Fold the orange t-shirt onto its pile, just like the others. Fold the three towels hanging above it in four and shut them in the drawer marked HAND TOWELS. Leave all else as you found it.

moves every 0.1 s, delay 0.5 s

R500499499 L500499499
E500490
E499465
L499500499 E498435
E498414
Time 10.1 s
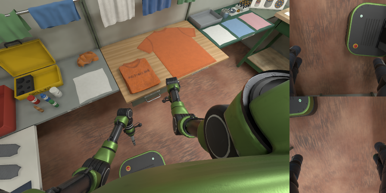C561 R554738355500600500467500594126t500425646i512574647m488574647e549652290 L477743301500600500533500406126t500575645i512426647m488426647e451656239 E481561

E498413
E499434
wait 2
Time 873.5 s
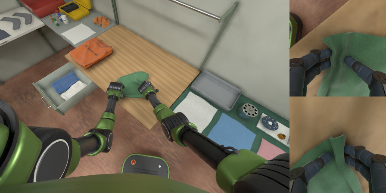C561 R507728378499600505475505403021t500481645i512519646m488519646e535638285 L454728379502600505487495599022t500520645i512482645m488481646e451655274 E508560

R501500501504500499500 L501501501504500501500i500509498m500509498
R501501502504500499500 L501501502504500501500t500489495
R501502502504500499500t500511496i500491497m500491497 L500501502504500500500m500509497
R502502502504500499500 L500501503505500500500t500488495i500509497
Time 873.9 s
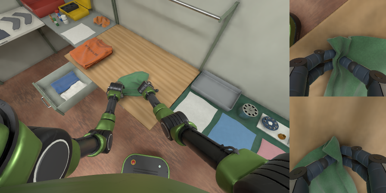C561 R507729378500600507475506403003t500491641i512511644m488512644e534638285 L454728378501600507487493599005t500511642i512489643m488489643e451655272 E508560

R502502502504500499500
Rt500511495m500490497 L500501501503500501500
Lm500509497
hold
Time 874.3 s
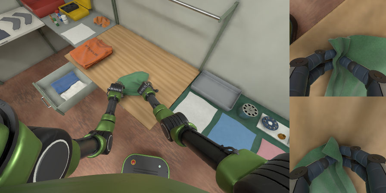C561 R507728379501599511475511404003t500491642i512511644m488511644e534638285 L454728379500599511487489599004t500511642i512490644m488490644e451655272 E508560

R502502499
hold
Ri500490497m500490496
Li500509497
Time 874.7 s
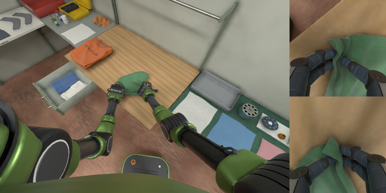C560 R507728381502599515475515404002t500491642i512511644m488511644e534639285 L454728380500599516487484598004t500511642i512490644m488490644e451655271 E508560

Rt500512495
hold
R501501499
Rm500489496 L500500501
R501499500501500500500 L501499501
R500497500t500512494 L501496501
R500493500501500499500 L501493500501499500500
R500490500501499499500 L501490500
R500487499502499499500t500513494i500489496 L502487499502499501500t500487494
R500484499502500499500 L502484499
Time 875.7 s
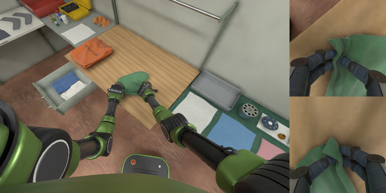C561 R507728381502599515475515404002t500491643i512510644m488511645e534639284 L454728380500599516487484598004t500511642i512490644m488490644e451656270 E508560

R501482499502500499500 L502482499502499501500
R501479500502499499500 L502480500502499501500
R502477500502499498500m500489496 L503477500502499501500
R502473500502499499500 L503474500502499501500
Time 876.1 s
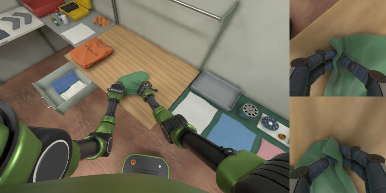C561 R507727380503599516476516404002t500491643i512511645m488510645e535640282 L455727380500599517486483598004t500511643i512490644m488490644e451656269 E508560

R503470500502499499500 L504470500502499501500
R504468499502499499500 L505467500502499501500
R506465500503499499500 L506465500502499501500
R507464501 L507464499502499501500
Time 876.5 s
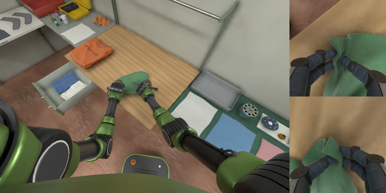C561 R506722381504598518476519405002t500491643i512510645m488510645e536642279 L455722380498598519486481597004t500511643i512490644m488490644e451656267 E508560

R509463501502500499500 L509463499
R510462501 L510462498502499500500
R511462501502499500500 L511461499
R511461501502499500500 L511461498502499500500
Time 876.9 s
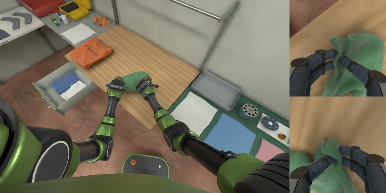C561 R507711381505598521478522405002t500491643i512510645m488510645e537645275 L456711381497598521485478596004t500511643i512490644m488490644e451656266 E508560

R511460500 L512460497502499501500
R511460499501500499500 L512460496i500509497m500509497
R511460499502499499500 L512459496501498500500
R511460499 L511459496501498500500t500486494
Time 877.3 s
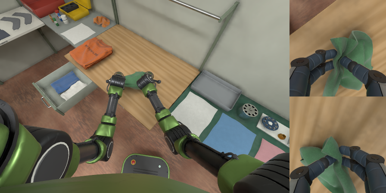C561 R510698382506597524478524405002t500491643i512510645m488510645e539647273 L459698381496597523484476596004t500511643i512490644m488490644e452656265 E508560

R511460498502499500500 L511460495502498500500
R511460497 L510461494
R510461495502499500500 L510461493502499500500i500510496m500510496
R509461495 L509461493
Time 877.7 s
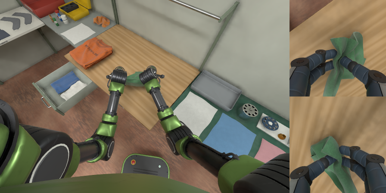C561 R514684382506596526479526406002t500491643i512510645m488510645e541647273 L463684380495597526483474595004t500511643i512490644m488490644e453656267 E508560

R508462494502499499500 L509462492502499501500
R508461494 L509462492
R508462493502499499500 L508462491502498501500
R508462492 L508462490
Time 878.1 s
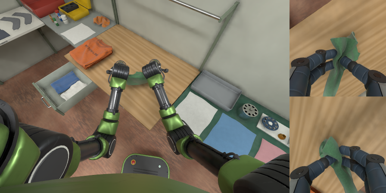C561 R517670382506596528480528406002t500491643i512510645m488510645e542647273 L466670379495596527481472594004t500511643i512490644m488490645e455655269 E508560

R509463491502499500500 L509462490502498500500
R509462491502499500500 L509462490
R509463491502499500500 L510462489502498500500
R509462491502499499500 L510462488
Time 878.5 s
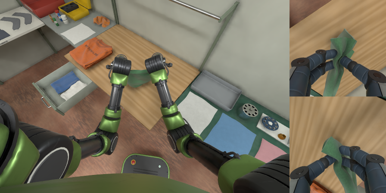C561 R520656380506595530482531407002t500491643i512510645m488510645e542646275 L470656377494595530480470593004t500511643i512491644m488490644e457654273 E508560

R509464491501499499500 L510463488502498501500
R509464491501499499500 L510464488
R509466491501498500500 L509466488502498501500
R509469491502498500500 L509469489
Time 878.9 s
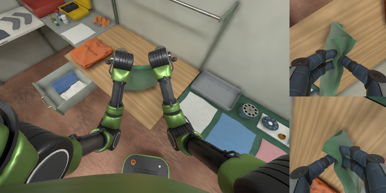C561 R523645378506595532483533407002t500491643i512510645m488510645e542645277 L472645374493595531479468592004t500511643i512491644m488490644e460652278 E508560

R508472492 L508472489501498500500
R507475492 L507475490
R505478493501499500500 L506478491501499500500
R504480494 L505481492
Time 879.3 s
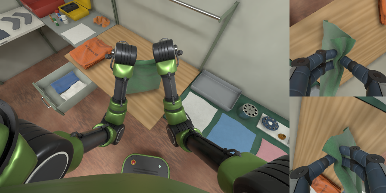C561 R526630375506594534484535408002t500491643i512510645m488510645e541643280 L476630370491594534477465591004t500511643i512491644m488491644e464650284 E508560

R504484495 L505484493501499500500
R504487495 L504487494
R503490496 L503490495
R502493497501500499500 L502493497
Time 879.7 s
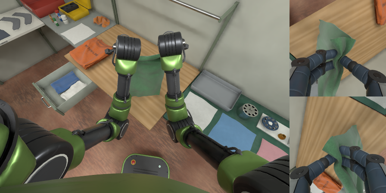C561 R529620373505593536486536408002t500491643i512510645m488510645e541641284 L479620366491593535475464590004t500512643i512491644m488491644e469646289 E508560

L501496497
L500498498
hold
hold
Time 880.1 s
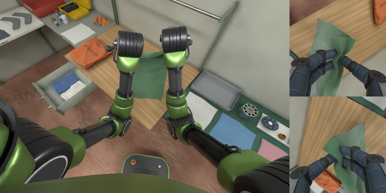C561 R530614371505593537487537408002t500491643i512510645m488510645e540639286 L480614364490593535474463589004t500512643i512491644m488491644e472644291 E508560

hold
hold
hold
L499499498
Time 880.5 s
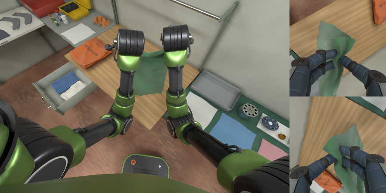C561 R531612371506593537487538408002t500491643i512510645m488510645e540638287 L481612364490593535474463589004t500512643i512491644m488491644e473643292 E508560

hold
hold
hold
hold
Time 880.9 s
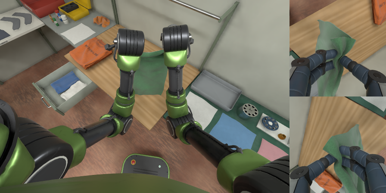C561 R531612371506593537487538408002t500491643i512510645m488510645e540638287 L481612364490593535474463589004t500512643i512491644m488491644e473643292 E508560

hold
hold
hold
hold
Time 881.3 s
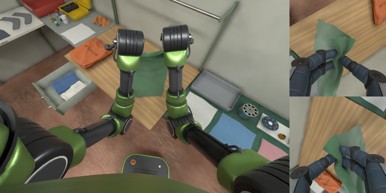C561 R531612371506593537487538408002t500491643i512510645m488510645e540638287 L480612364490593535474463589004t500512643i512491644m488491644e473643292 E508560

hold
hold
hold
hold
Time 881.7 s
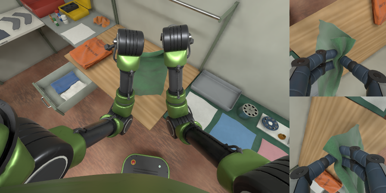C561 R531612371506593537487538408002t500491643i512510645m488510645e540638287 L480612364490593535474463589004t500512643i512491644m488491644e473643292 E508560

hold
hold
hold
hold
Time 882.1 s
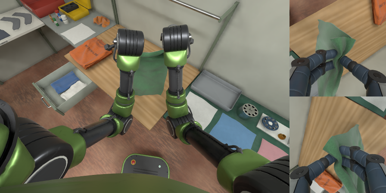C561 R531612371506593537487538408002t500491643i512510645m488510645e540638287 L480612364490593535474463589004t500512643i512491644m488491644e473643292 E508560

hold
hold
hold
hold
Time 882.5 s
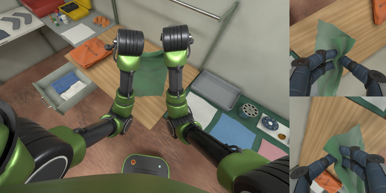C561 R531612371506593537487538408002t500491643i512510645m488510645e540638287 L480612364490593535474463589004t500512643i512491644m488491644e473643292 E508560

hold
hold
hold
hold
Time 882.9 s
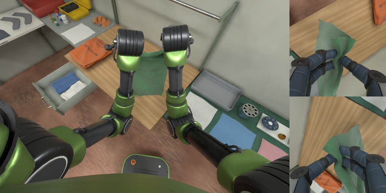C561 R531612371506593537487538408002t500491643i512510645m488510645e540638287 L480612364490593535474463589004t500512643i512491644m488491644e473643292 E508560

hold
hold
hold
hold
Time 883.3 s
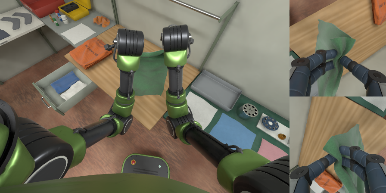C561 R531612371506593537487538408002t500491643i512510645m488510645e540638287 L480612364490593535474463589004t500512643i512491644m488491644e473643292 E508560

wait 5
R500500498 L500501499
R500506498e501507501 L500507499e500508500
R500515498e501516501 L500515499e500516500
R500523499e501523501 L500522499e500523500
R500524499e501524501 L500523499e501524501
R500519499e500520502 L500519499e501521501
R500510499e500512502 L500511498e501513501
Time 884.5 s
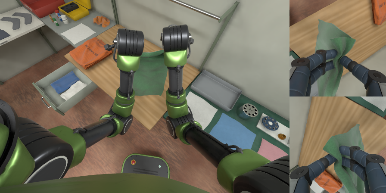C561 R531612371506593537487538408002t500491643i512510645m488510645e540638287 L480612364490593535474463589004t500512643i512491644m488491644e472643292 E508560

hold
hold
hold
hold
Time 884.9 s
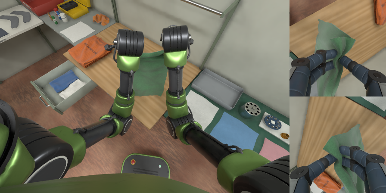C561 R531613371506593537487538408002t500491643i512510645m488510645e540640287 L480613364490593536474463589004t500512643i512491644m488491644e472644292 E508560

hold
hold
hold
hold
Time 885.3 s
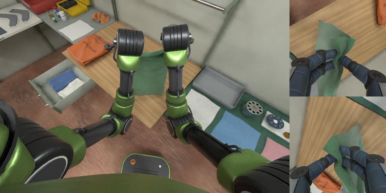C561 R531612371506592538487538408002t500491643i512510645m488510645e540638287 L480612364490593535474463589004t500512643i512491644m488491644e473643292 E508560

hold
R500500499 L501499499
R500501499 L501500500
R500503500499500500500 L500502501
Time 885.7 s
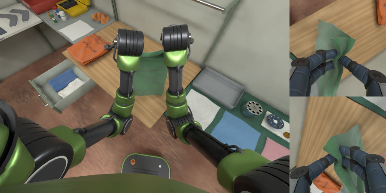C561 R531612371506593537487538408002t500491643i512510645m488510645e540638287 L480612364490593535474463589004t500512643i512491644m488491644e472643292 E508560

R500505501498499501500 L500505501499500500500
R500507503498499501500 L499507502498500500500
R499508504498499501500 L499509503498500500500
R499511505497500500500 L499511505498500500500
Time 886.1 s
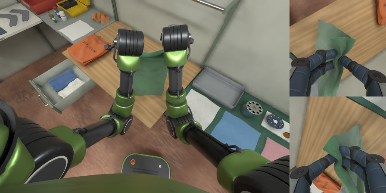C561 R531612371506593537487538408002t500491643i512510645m488510645e540638287 L481612364490593535474463589004t500512643i512491644m488491644e473643292 E508560

R499513507497500500500 L499513506497500499500
R499514509497499501500 L499514508497500499500
R499516510497499501500 L498516510497500499500
R498517511497499501500 L498517511
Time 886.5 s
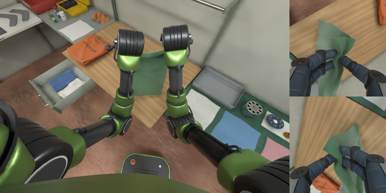C561 R531614372505593535487536407002t500491643i512510645m488510645e541638287 L480614365490594534474465590004t500511643i512491644m488491644e472643292 E508560

R498517512497499500500 L498517511498499499500
R498517512 L498517512
R498517513499499500500 L498518513499500500500
R498518514 L498518515
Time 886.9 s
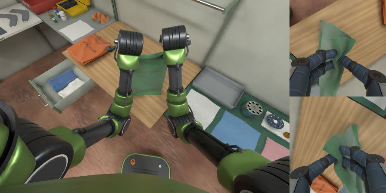C561 R530619374504595532488533406002t500491643i512510645m488510645e541638287 L480619367491595531474468591004t500511643i512491644m488491644e470644292 E508560

R498518516 L498518516
R498518517500499501500 L497517517
R497518518 L497517518
R497517518500499500500 L497517519500500499500
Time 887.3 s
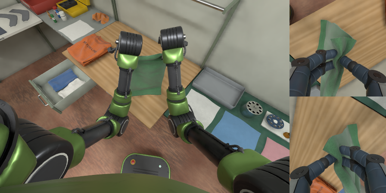C561 R529626379504596528489529405002t500491643i512511645m488510645e542638288 L479626372491596528473471592003t500511643i512491644m488491645e468645291 E508560

R496517518500499500500 L497518519
R497517519 L496518520
R497518519 L496518520500500500500
R497518519500499500500 L496517520
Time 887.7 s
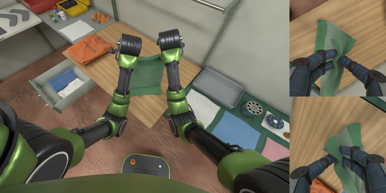C561 R529633386503596528489528405002t500491643i512511645m488510645e543638288 L478633378491596527474471592003t500511643i512491645m488491645e466646290 E508560

R497518519 L497517519
R497517519501499500500 L497517518
R497517519501499500500 L497517518
R497517518 L497517518
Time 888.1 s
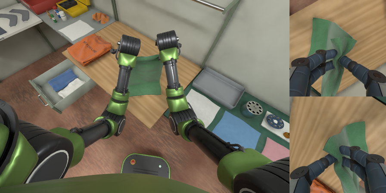C561 R527639393502596527490527404002t500491643i512511645m488510645e543637290 L477639386492596527474472592003t500511643i512491645m488491645e465646291 E508560

R498518517 L497517518
R498518517501499500500 L497518517
R498518518 L497517517
R497518518 L497517517
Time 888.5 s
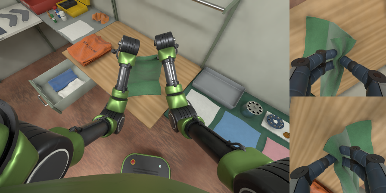C561 R526646400502596527491527404002t500491643i512511645m488510645e543635292 L476646393492596527474472592003t500511643i512491645m488490645e464645293 E508560

R497517518500499500500 L497517517501501500500
R497517517 L497518517
R497517517 L497518517500501500500
R497517517501499501500 L498517517500501500500
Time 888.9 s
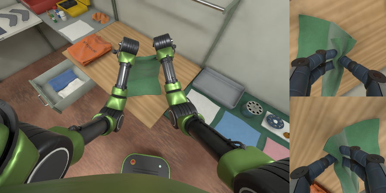C561 R525653407502596527492527404002t500491643i512511645m488510645e542632295 L475653400492596527474472592003t500511643i512491645m488490645e463644294 E508560

R497517517 L498516517
R498516516501499500500 L498515516501501500500
R498514514 L498514514
R498513512501499500500 L498512512
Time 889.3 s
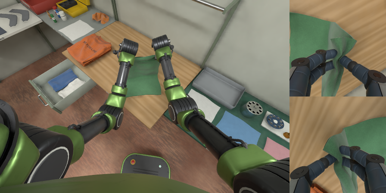C561 R524659413502596527493527404002t500491643i512511645m488510645e542628299 L474658406492596527474472592003t500511643i512491645m488490645e462643297 E508560

R498510510 L498510510500501500500
R499508508 L498508507
R500506505500499500500 L499506506
R500504503 L500504504
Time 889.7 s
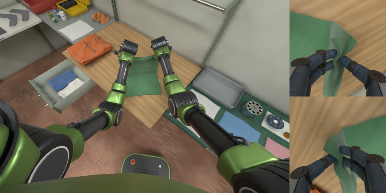C561 R523666420502596527494527404002t500491643i512511645m488510645e541623303 L473666413492596527476472593003t500511643i512491645m488490645e462641300 E508560

R500502501 L500502502
hold
hold
hold
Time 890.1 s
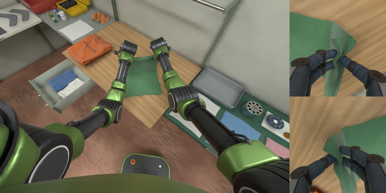C561 R522670424501596527495527404002t500491643i512511645m488510645e540617307 L472670417492596527476472593004t500511643i512491645m488491645e462639302 E508560

hold
hold
hold
R501498497
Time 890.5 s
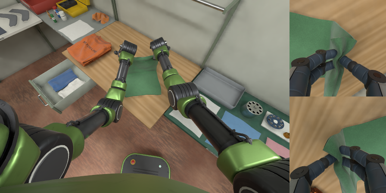C561 R522671425501596527495527404002t500491643i512511645m488510645e540615309 L472671418492596527476472593004t500511643i512491645m488491645e462638303 E508560

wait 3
R501499497 L501500498
R501500496 L501501497
R501501494 L501503494501500500500
R500503491501500500500 L500504491
R500506488 L500506488
R501508485502500500500 L500507485501500500500
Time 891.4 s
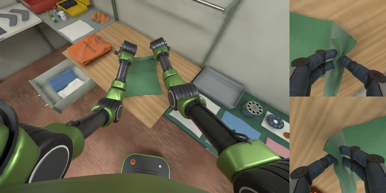C561 R522671425501596527495527404002t500491643i512511645m488510645e540615308 L472671418492596527476472593004t500511643i512491645m488491645e462638303 E508560

R501510483 L501510483
R501512480502501500500 L501512481502501500500
R501513479502501500500 L501514479
R501515478503501500500 L500515478502500500500
